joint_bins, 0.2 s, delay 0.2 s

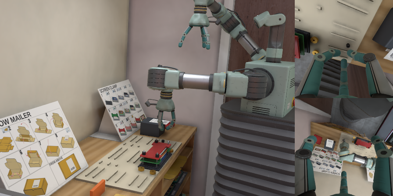R joints 132 9 -81 78 -107 144 113, 382 0 512, 0 0 -100, 0 100 0, 142, tips 0 -82 147, 71 41 147, -71 41 147. L joints 90 22 -100 97 -121 97 16, 495 72 96, 0 1 -100, 87 -48 -1, 21, tips 0 18 147, 16 -9 147, -16 -9 146. Torso joints 412. Base. Camera -282 1517 577, 51 -84 -20, -85 -53 6

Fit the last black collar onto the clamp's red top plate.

128 128 128 128 128 128 128 255 128 128 128 128 128 128 128 128 128 124 127 126 125 126 124 127 37 128 128 128 128 128 128 128 128 128 128 128 128 128
